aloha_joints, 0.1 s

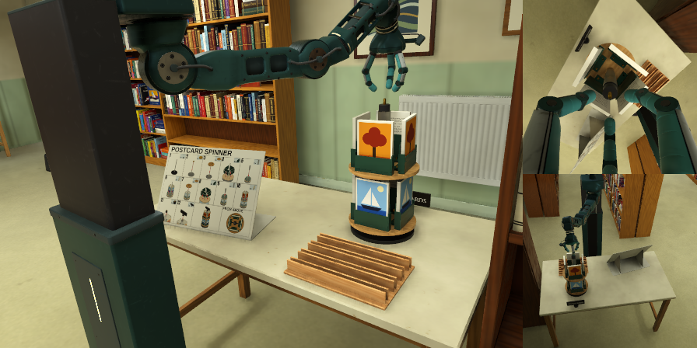R joints 25 82 46 21 -92 155, 670 -226 1185, 0 1 -100, -99 -15 0, 51, tips 0 -33 152, 29 17 152, -29 17 152. Torso joints 665. Base. Camera -429 -679 1333, 71 62 -32, 64 -77 -8
[0.430, 1.426, 0.798, 0.364, -1.611, 2.698, 0.34, 0.000, -0.033, 0.152, 0.029, 0.017, 0.152, -0.029, 0.017, 0.152, 0.665, 0.000, 0.000, 0.000]

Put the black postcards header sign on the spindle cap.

[0.430, 1.490, 0.737, 0.364, -1.615, 2.699, 0.34, 0.000, -0.033, 0.152, 0.029, 0.016, 0.152, -0.029, 0.017, 0.152, 0.665, 0.000, 0.000, 0.000]
